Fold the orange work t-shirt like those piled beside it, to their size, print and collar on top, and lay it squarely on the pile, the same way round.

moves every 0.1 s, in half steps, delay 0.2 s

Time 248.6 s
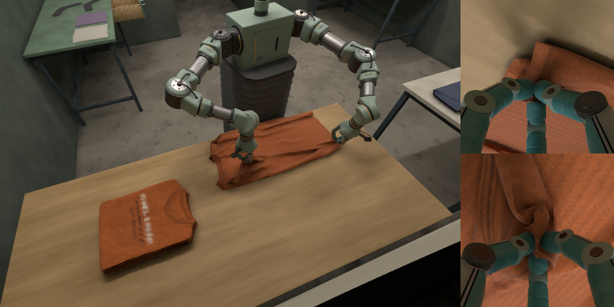C553 R513712403501600497462503592002t500492647i509505646m493505647e448629419 L629714435490597524486523404001t500505647i508494647m491494645e644639488

R489518530502500501500 L497508511e503510505
R493514520502500501500 L498508509500500502500
R495508514
L500500502
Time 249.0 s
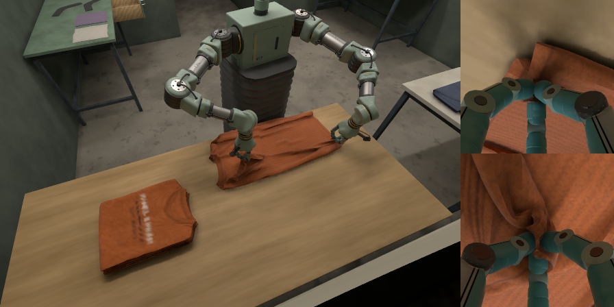C553 R512714407500600499462501592002t500492647i509505646m493505647e447630419 L629715436490597524486523404001t500505647i508494647m491494645e645640489

hold
hold
hold
hold
hold
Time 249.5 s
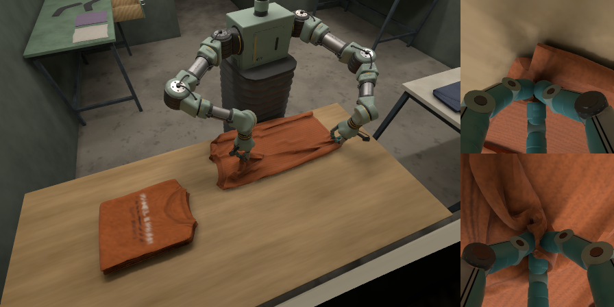C553 R511715409500600499462501592002t500492647i509505646m493505647e446631420 L629716436489596524486523404001t500505647i508494647m491494645e645641489

R500500502
hold
Rm535479466 Lm531519473
Rt500524483i472484476m529482474 Lt500478483i471519473m525515479
Rt500503494i492495492m508494491 Lt500500494i491507490m506505493
Rt500482499i513507500m485507499 Lt500519499i514494498m487493501
Rt500477500i518511501m479511500 Lt500522500i519489500m481489503
Rt500476501i521514502m477514501 Lt500526502i522487502m479487504
Rt500488500i512508501m487508501 Lt500514501i513492501m488493502
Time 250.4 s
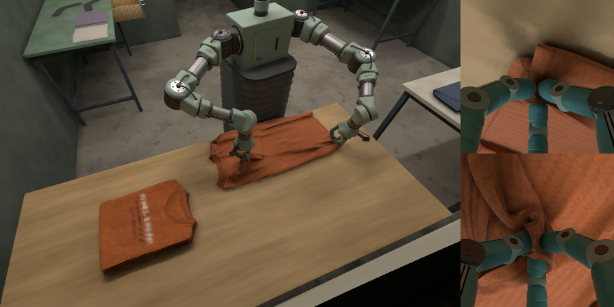C553 R511715409500600499462500592013t500484645i513506644m488506644e447631419 L629716436489596524486523404013t500515645i512493644m487493644e645641489

Rt500498500i504503500m496503500 Lt500505500i504498500m496498500
Rt500500501m499501500 Lt500499500m501500500
Rt500507498i490494497m509495497
Rt500515495i480488492m519489493
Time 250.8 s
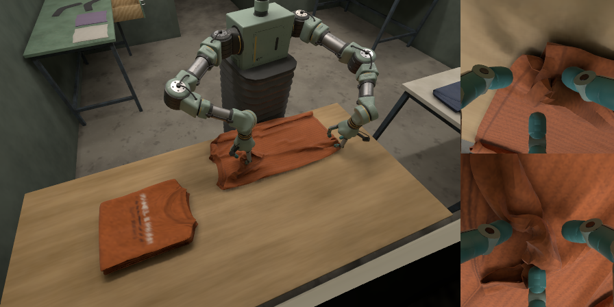C553 R511715409500600499462500592050t500467646i528517646m472516646e447631419 L629716437489596524486523404050t500533646i528484646m471484647e645641489

Rt500519493i477486489m523487490
Rt500495502i507504503m494504503
hold
Ri518511507m482510507
